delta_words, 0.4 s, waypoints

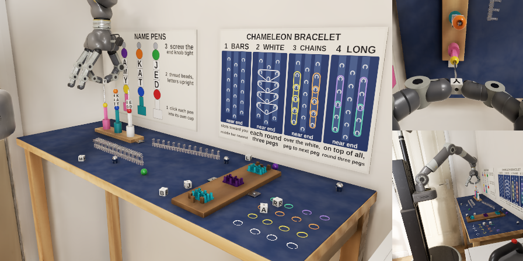R -319 158 1221, -4 100 -4, -68 -5 -73, 10, tips 0 -19 157, 30 100 174, 0 14 160, -30 101 173. Base. Camera 336, 0 26 97, 100 0 0

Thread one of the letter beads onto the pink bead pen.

R down 9 cw 1 tipright 1 close 10t500502499i500496502m500494497r500495502 B500500500
